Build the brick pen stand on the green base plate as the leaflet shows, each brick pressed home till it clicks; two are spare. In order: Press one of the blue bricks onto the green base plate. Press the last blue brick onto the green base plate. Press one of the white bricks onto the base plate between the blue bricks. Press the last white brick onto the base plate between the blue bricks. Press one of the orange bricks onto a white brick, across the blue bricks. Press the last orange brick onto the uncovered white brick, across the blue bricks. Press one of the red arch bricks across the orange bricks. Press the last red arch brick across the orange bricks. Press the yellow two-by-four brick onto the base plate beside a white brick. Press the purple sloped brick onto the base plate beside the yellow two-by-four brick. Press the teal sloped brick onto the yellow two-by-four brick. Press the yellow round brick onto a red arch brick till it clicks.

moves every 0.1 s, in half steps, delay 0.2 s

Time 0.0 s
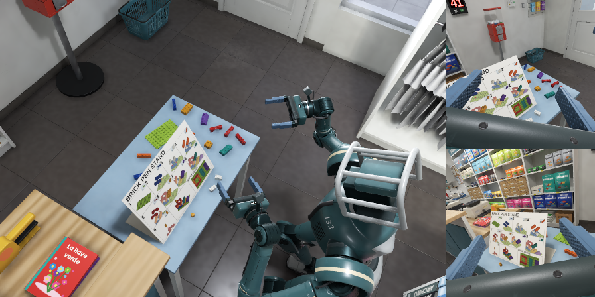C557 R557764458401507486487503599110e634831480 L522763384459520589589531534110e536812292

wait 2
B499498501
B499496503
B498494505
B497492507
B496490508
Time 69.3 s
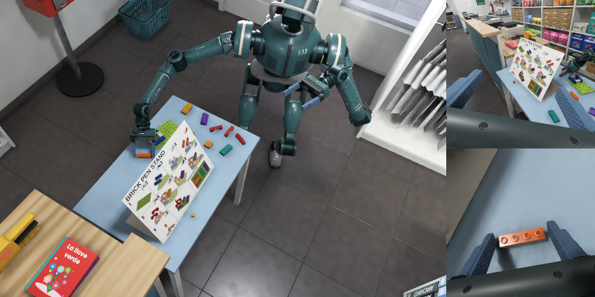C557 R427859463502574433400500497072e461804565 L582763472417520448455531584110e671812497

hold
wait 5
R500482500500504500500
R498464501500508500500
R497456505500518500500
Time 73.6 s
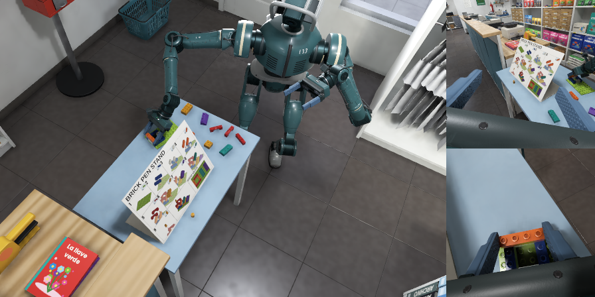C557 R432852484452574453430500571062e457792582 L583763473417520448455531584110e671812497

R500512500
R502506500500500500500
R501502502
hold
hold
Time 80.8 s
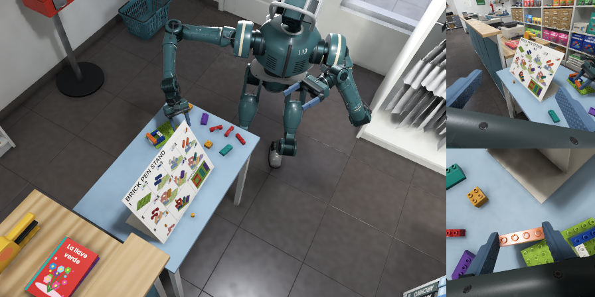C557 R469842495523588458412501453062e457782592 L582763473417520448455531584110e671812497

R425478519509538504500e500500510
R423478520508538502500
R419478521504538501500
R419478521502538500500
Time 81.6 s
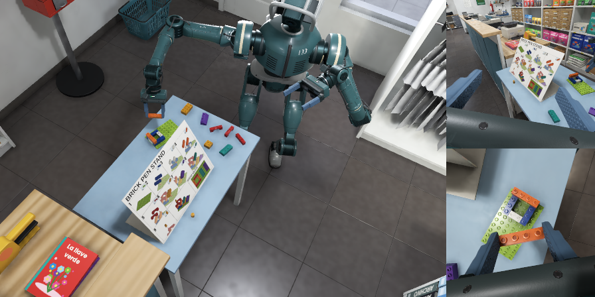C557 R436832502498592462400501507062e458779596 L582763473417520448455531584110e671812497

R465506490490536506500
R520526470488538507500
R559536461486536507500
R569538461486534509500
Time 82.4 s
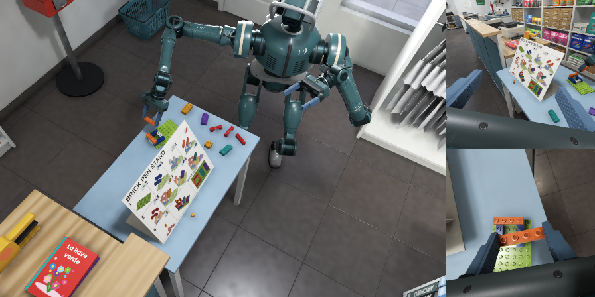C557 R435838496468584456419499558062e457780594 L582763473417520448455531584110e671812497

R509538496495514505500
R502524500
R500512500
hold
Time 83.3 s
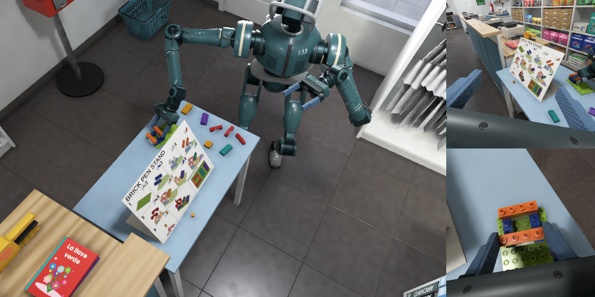C557 R441850493456579456429500571062e457786588 L582763472417520448455531584110e671812497

hold
R500500500
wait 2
R500502500
hold
R500502498
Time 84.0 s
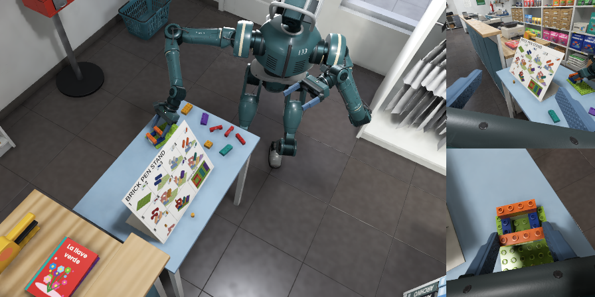C557 R441850493456579456429500571062e457786589 L582763472417520448455531584110e671812497

hold
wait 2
R500502500
R500504500
R500506500
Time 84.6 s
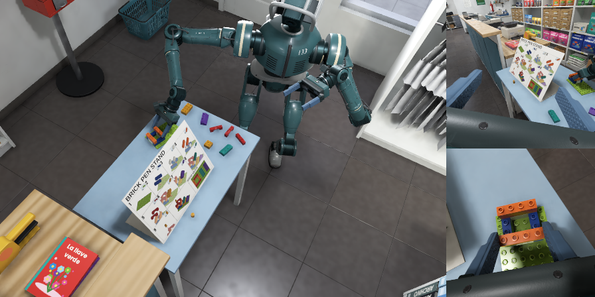C557 R441851493456579456429500571062e457786588 L582763472417520448455531584110e671812497

R500506500
R498510500
R498516500
R496520499502500499500
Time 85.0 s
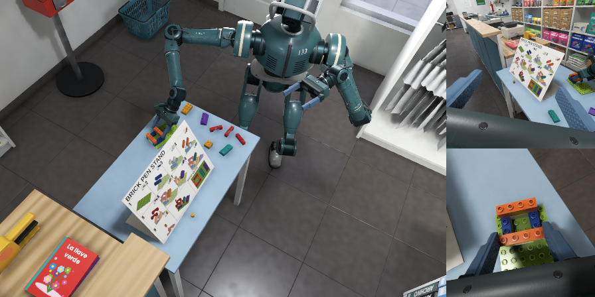C557 R441851493456579456430500571062e457786588 L582763472417520448455531584110e671812497

R496526499
R496522499503502497500
R498520500
R500516502502500499500
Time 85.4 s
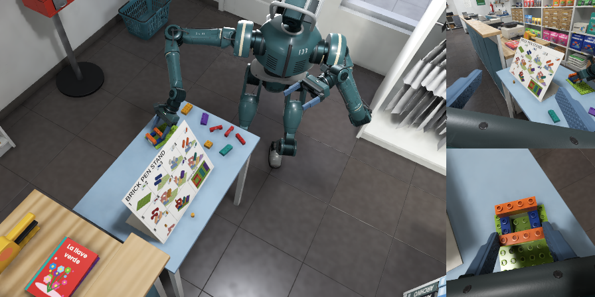C557 R441852493456578456429500571062e457787588 L582763473417520448455531584110e671812497

R500512502
R501506502502500500500
R501500502
hold
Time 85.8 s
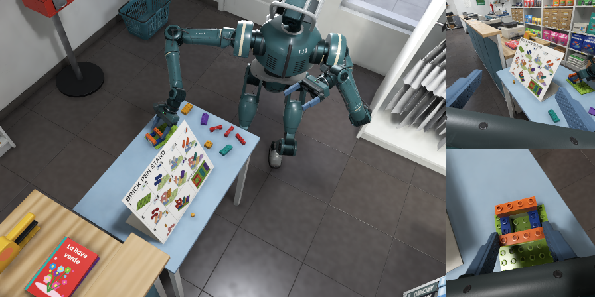C557 R441852493456579456430501571062e457787588 L582763473417520448455531584110e671812497

R501500502
R501500502500500500500
hold
hold
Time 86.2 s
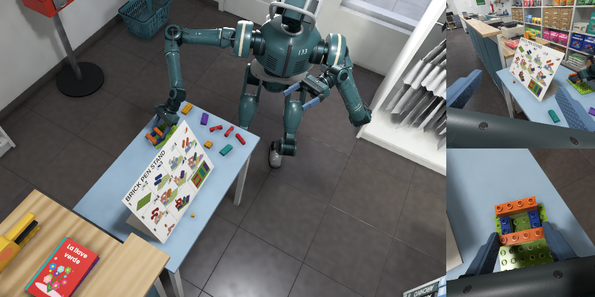C557 R441852493456579457430500571062e457787588 L582763472417520448455531584110e671812497

R498500500500500500510
hold
R500500500
hold
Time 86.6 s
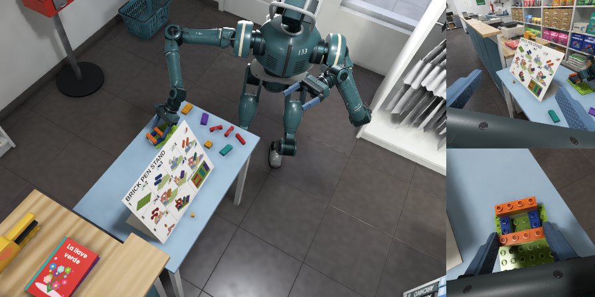C557 R441852493456579456430500571069e457786588 L582763472417520448455531584110e671812497

R500496500
R500480500
R502458499500498500500
R509432496498488501500
R521414491497478503500
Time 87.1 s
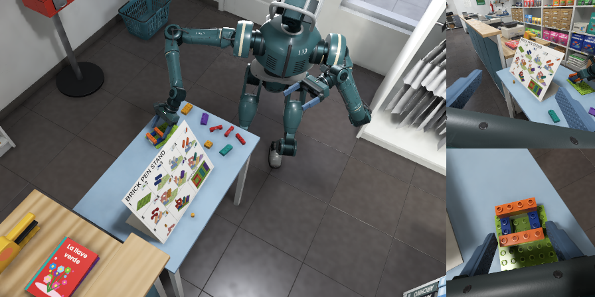C557 R441851493456579456430500571072e457786589 L582763472417520448455531584110e671812497

R538410487497472503500
R558418481498470501500
R576434475496470501500
R589448474495470503500
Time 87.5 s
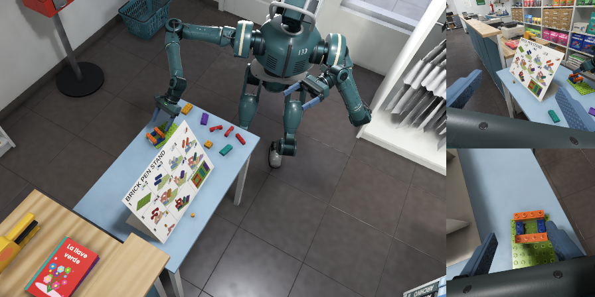C557 R446834492461577450421500561072e457781593 L582763473417520448455531584110e671812497

R595464472495468503500
R600476471496468501500
R602486469496470501500
R604490470496470501500
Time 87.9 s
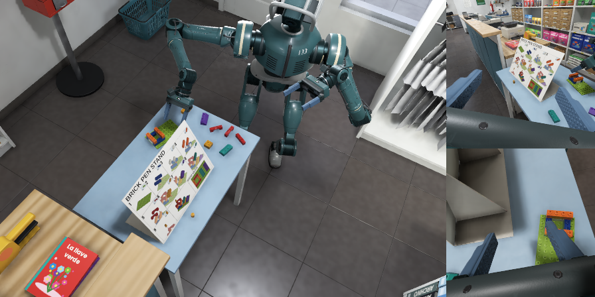C557 R464822487472575440409500541072e457781592 L582763472417520448455531584110e671812497

R606496470496468501500
R604498472496468501500e500528449
R604500472496468499500
R606500472496470499500
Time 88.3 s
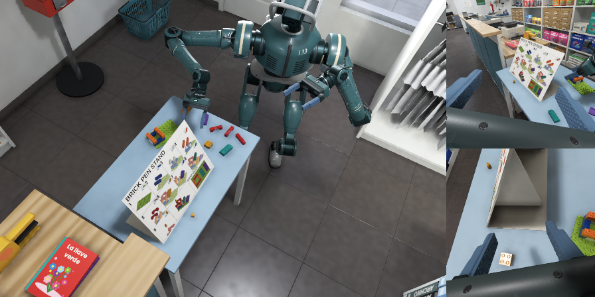C557 R486820481486573433402500520072e456788583 L582763472417520448455531584110e671812497

R598500477496472499500
R585498480496474499500
R559500486496482499500
R533502492498490500500
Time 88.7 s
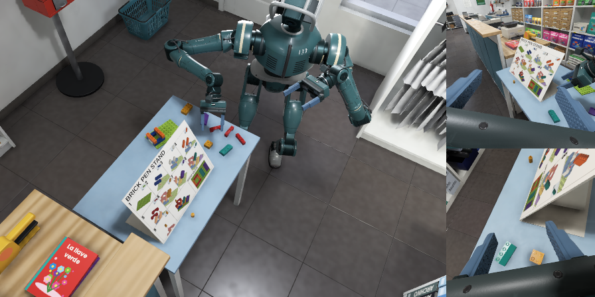C557 R507820476501571429400500498072e458795570 L582763472417520448455531584110e671812497

hold
R502500499
hold
hold
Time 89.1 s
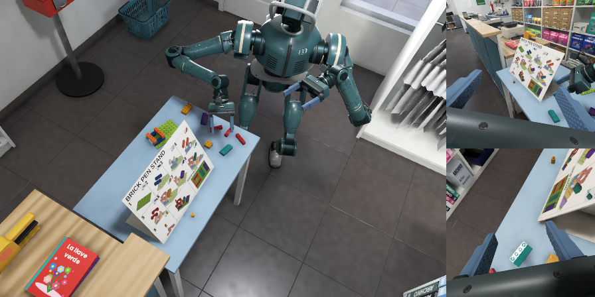C557 R516820474508570429401500489072e460798565 L582763472417520448455531584110e671812497

hold
R500500500 B501497493
B502493480
B503488466
B504483453
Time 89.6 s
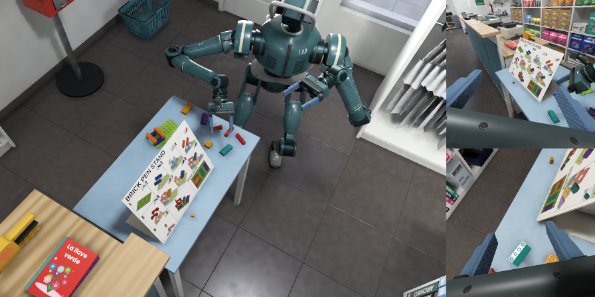C557 R514820475507570428400500490072e459798565 L580763472416520450457531585110e671812497

B506479442
B506476433
B507473427
B507472424
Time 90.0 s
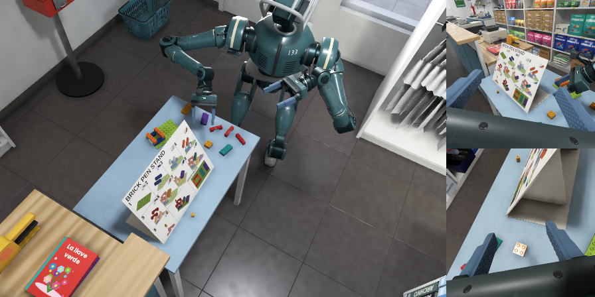C557 R491820487496569428400500505072e451798582 L556763475410520462469531590110e652812487

B507473424
B506474426
B505475431
B505478441
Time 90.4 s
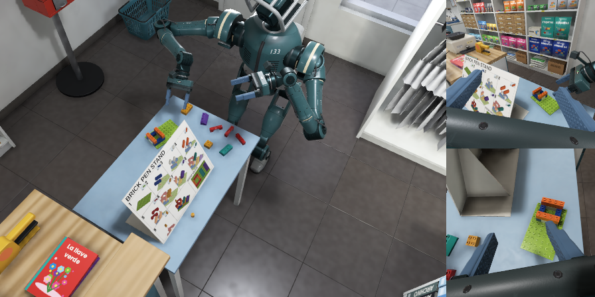C557 R459820511481569431404500527072e442798613 L520763485404520483490531595110e617812476

B505482450
B504487462
B502492476
hold
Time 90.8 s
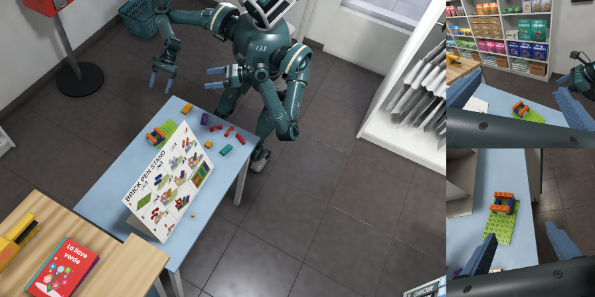C557 R439820534470569435409500543072e439798639 L495763498402521500506531595110e586812473

hold
hold
hold
hold
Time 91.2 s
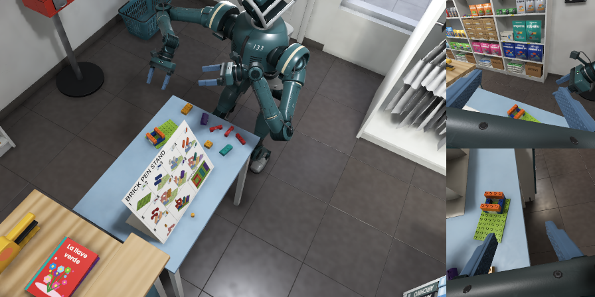C557 R437820538468569436411500545072e439798645 L492763501402520502509531595110e580812473

hold
hold
R500504500 L500504500
R500518500e500518500 L500518500e500518500
R500536500e500536500 L500534500e500534500
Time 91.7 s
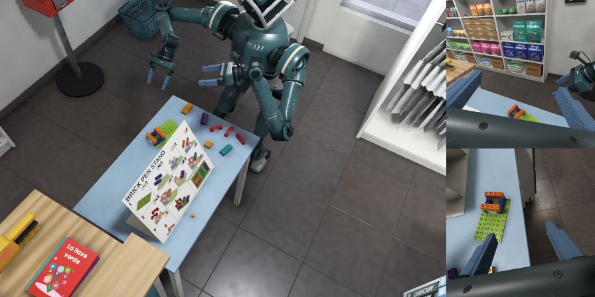C557 R437820538468569436411500545072e439798645 L491763501402520502509531595110e580812473

R500544500e500544500 L500544500e500544500
R500538500e500540500 L500540500e498540500
R500526500e500530500 L500528500e498528500
R500512500
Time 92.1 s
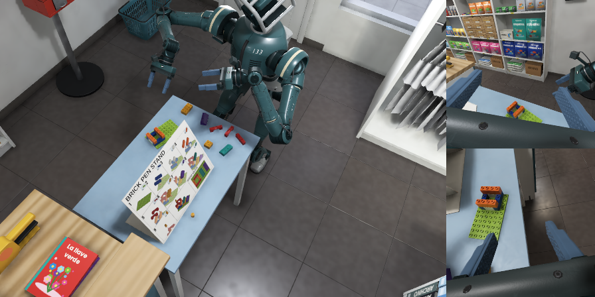C557 R437827538468570436411500545072e440804645 L491770501402520502509531595110e580818473

hold
hold
hold
hold
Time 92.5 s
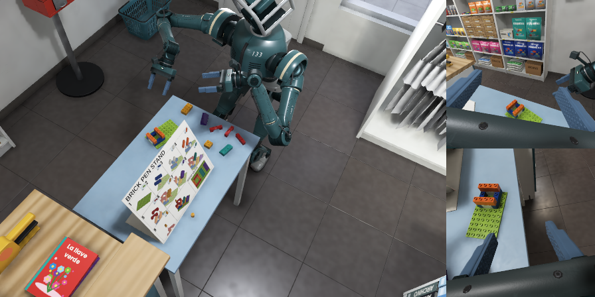C557 R437830538468569436411500545072e439808645 L491773501402520502509531595110e580822473

R523506491500492500500
R548512479500484500503
R574520465500476500500
R593524455500472500503
R602526453500468500500
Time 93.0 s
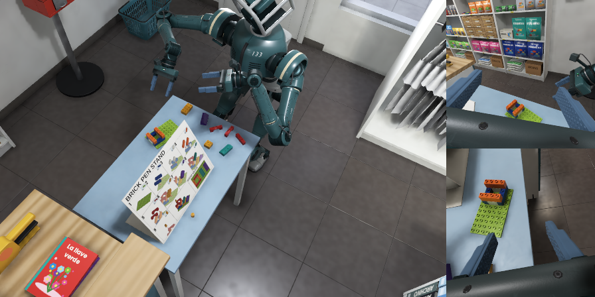C557 R442831536471569434408500540075e439809643 L491773501402520502509531595110e580822473

R606526452500466500504
R606526454500466500500e498532432
R606526454500466500504e501530426
R604526453500468500500e506532425
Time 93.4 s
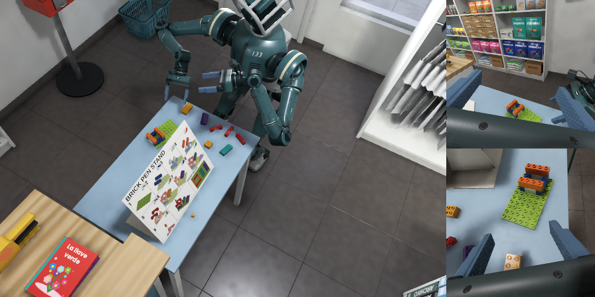C557 R460836528484569430402500522082e438817631 L491773501402520502509531595110e580822473

R606526454500468498504
R605526456500466498500
R603526457500466500500
R599524458498468500500
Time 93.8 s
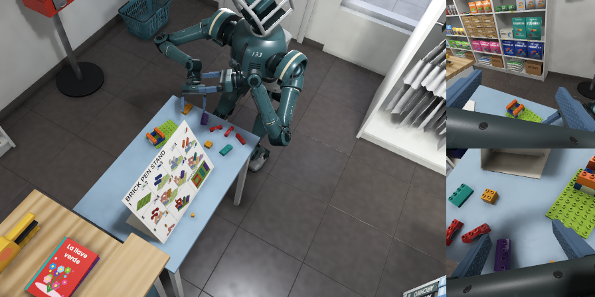C557 R485842517504570428400500495090e440824614 L491773501402520502509531595110e580822473

R592522461498472500500
R566516473500480500500
R541510485500488500500
R516502494500494500500
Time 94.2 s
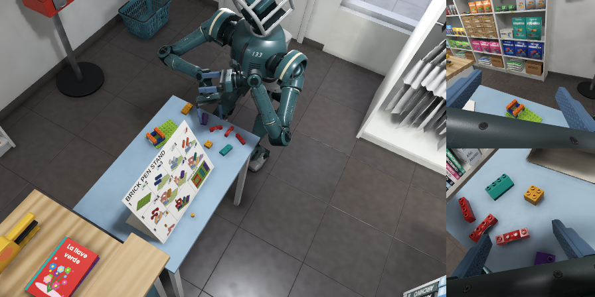C557 R504847509519569431403500474090e446830599 L491773501402520502509531595110e580822473

R504500499
hold
hold
R496520499500500500491e498502510
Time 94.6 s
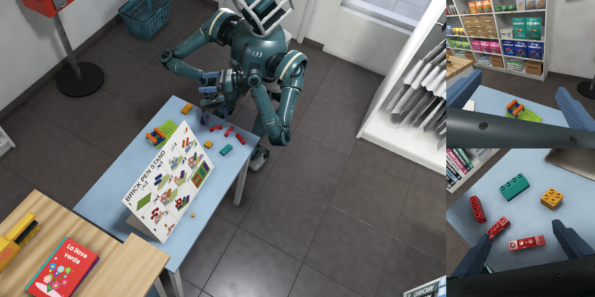C557 R512848506524570433406500466090e448831595 L491773501402520502509531595110e580822473

R494540499500500498488e500512518
R494546501e504516519
R498536501
R500526500
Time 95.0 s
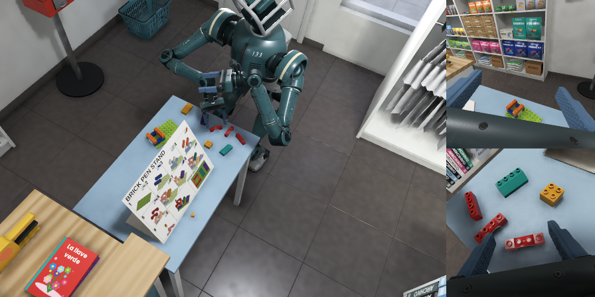C557 R511854506525570433406500466078e448832596 L491773501402520502509531595110e580822473

R500520500
hold
hold
R500500500
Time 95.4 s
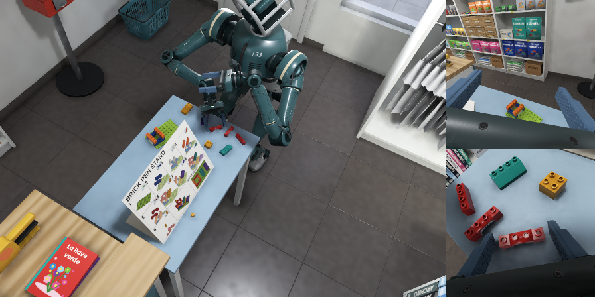C557 R511859506525570433406501466078e449835599 L491773501402520502509531595110e580822473

R500500500500500502476
hold
hold
hold
hold
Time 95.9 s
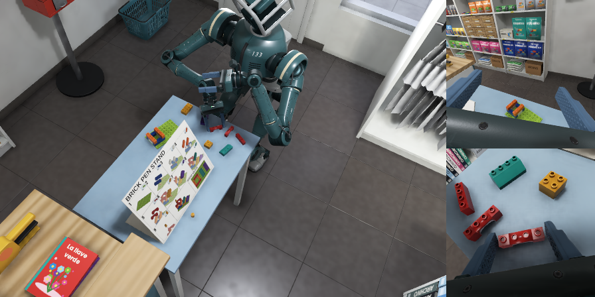C557 R511859506524570432406500466070e449835599 L491773501402520502509531595110e580822473

hold
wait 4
R494482499
R484464498500498500500
R454458493500492500500
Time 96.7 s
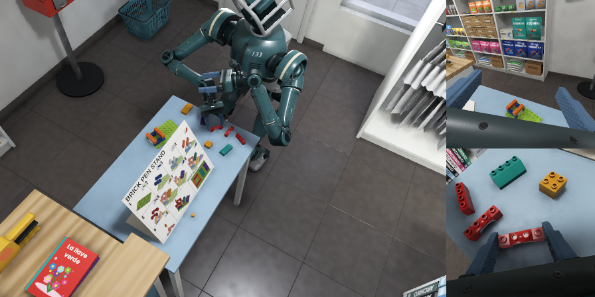C557 R511859506524570433406500466062e449835599 L491773501402520502509531595110e580822473

R425464488500486498490
R407470484499484498500
R405476485498486500500
R401478484500486500500
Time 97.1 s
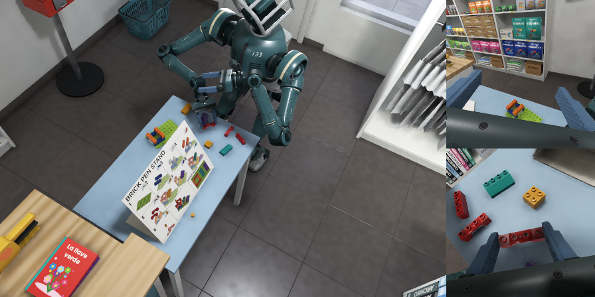C557 R499850504529570435409500460062e444827601 L491773501402520502509531595110e580822473

R401480484500484500500
R401480484500484500500
R403482485500486500500
R403480485500486502500
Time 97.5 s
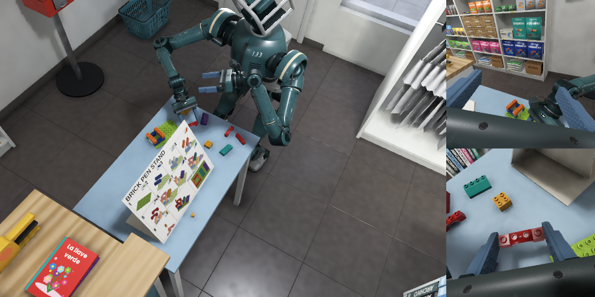C557 R479846501536569438414500450062e439820606 L491773501402520502509531595110e580822473

R403480485500484502500
R403480485500484502500
R405482485500484500500
R405486485500486500500
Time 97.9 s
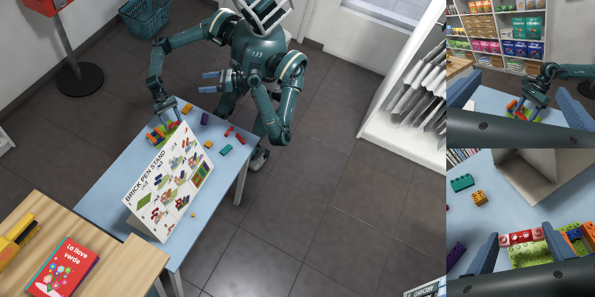C557 R458842497543569442420500440062e439817604 L491773501402520502509531595110e580822473

R409492486500486502500
R431508489500490502500
R454524493501492502500
R478530497
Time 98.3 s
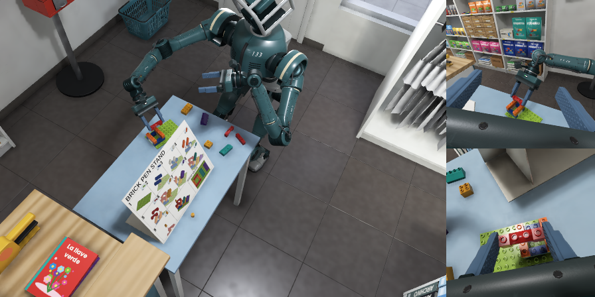C557 R439839494549569447427500432062e441812593 L491773501402520502509531595110e580822473

R492522500
R498514501500500500500
hold
hold
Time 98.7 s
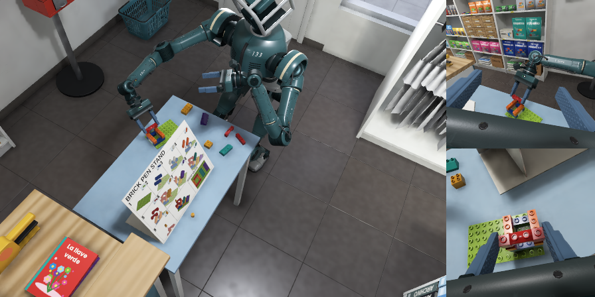C557 R435844493550570449429500430062e443811587 L491773501402520502509531595110e580822473

hold
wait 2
R502498499
hold
R500500500
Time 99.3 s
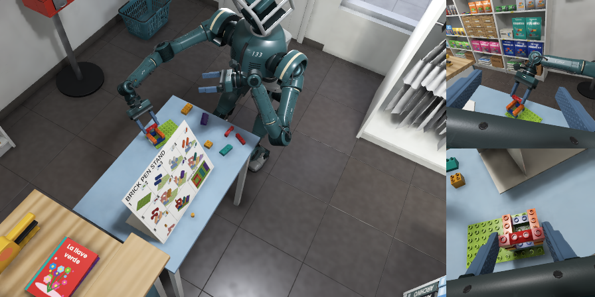C557 R435844493550570449429500430062e443812587 L491773501402520502509531595110e580822473

hold
hold
R500506500
R500510502
hold
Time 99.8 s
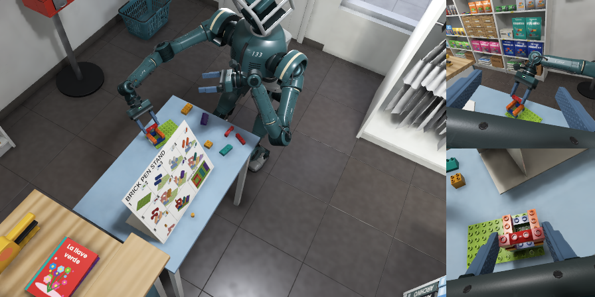C557 R435844493550570449429500430062e443812587 L491773501402520502509531595110e580822473

R500502500
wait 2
R500504500
R500506500
R500508500
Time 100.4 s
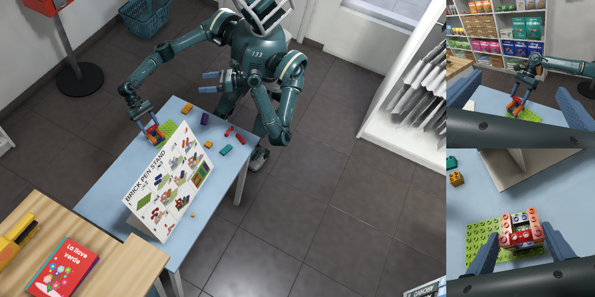C557 R435846493550570449429500430062e443812587 L491773501402520502509531595110e580822473

R502506500
R502508500
R502512500502500500500
R502516499
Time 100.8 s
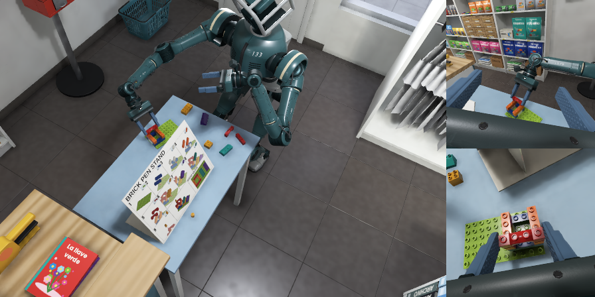C557 R435847493550570449429500430062e443813587 L491773501402520502509531595110e580822473

R502518499503500503500
R502516499
R502514499502500500500
R502512500
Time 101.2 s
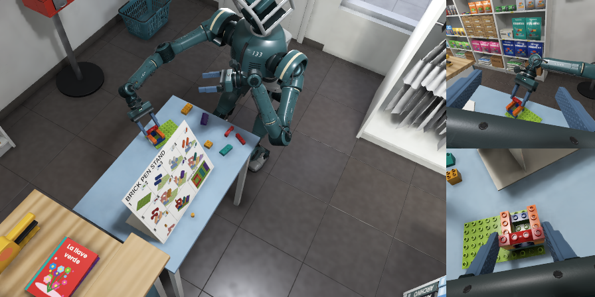C557 R435848493550570449429500430062e443813587 L491773501402520502509531595110e580822473

R500508500
R500504500500500500500
R500500502
R500500502500500498500
hold
